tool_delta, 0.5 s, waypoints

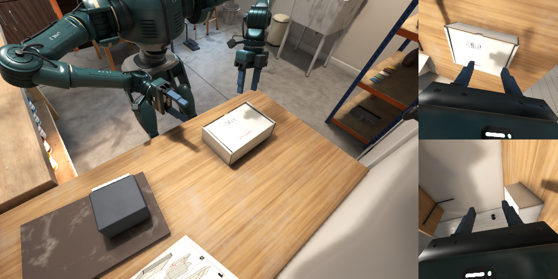R -57 454 474, 80 6 -60, -5 100 4, 59. L 156 433 578, -1 94 -35, 80 22 56, 60. Base. Camera 610, 4 78 62, 100 -5 0

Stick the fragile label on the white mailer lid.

R512474479500500500501 L500500500500500500500 B500500500
